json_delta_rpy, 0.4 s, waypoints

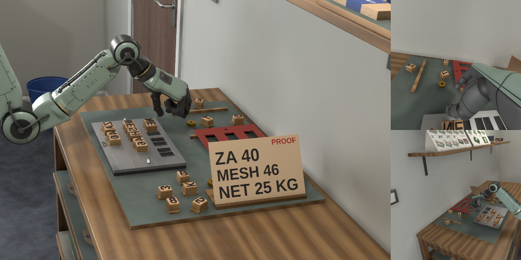R 635 -97 79, 20 27 -94, 81 -58 1, 30, tips 20 22 149, 19 90 150, 8 52 89, -13 48 79. Base. Camera -223 -1646 819, 47 78 -41, 87 -50 5

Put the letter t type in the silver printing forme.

{"arm": {"position": {"x": 68.6, "y": 0.3, "z": -3.8}, "rotation": {"roll": -9.4, "pitch": 5.5, "yaw": -22.9}, "thumb": {"thumb_x": 0.2, "thumb_y": 0.3, "thumb_z": 0.5}, "index": {"index_x": -0.1, "index_y": -0.1, "index_z": 0.0}, "middle": {"middle_x": -0.1, "middle_y": -0.4, "middle_z": -0.3}, "ring": {"ring_x": 0.0, "ring_y": 0.0, "ring_z": 0.3}}}
